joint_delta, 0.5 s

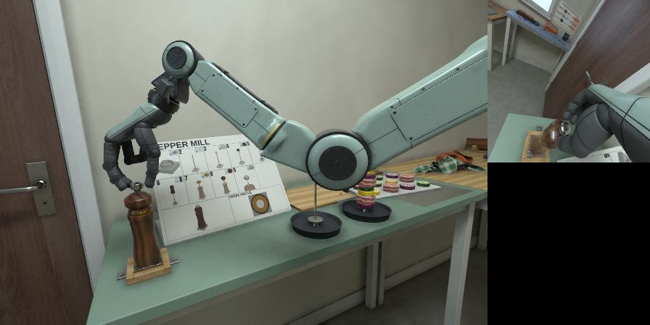R joints -6 52 79 9 -94 -10, 811 133 207, 0 1 -100, 94 34 0, 34, tips 20 29 149, 31 83 150, 8 83 150, -13 48 80. Torso joints 589. Base. Camera 404 488 325, 40 -90 -19, -92 -39 -6

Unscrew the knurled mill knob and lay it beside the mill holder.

R403519462156443944500t500499500i500500500m500501500r500500499
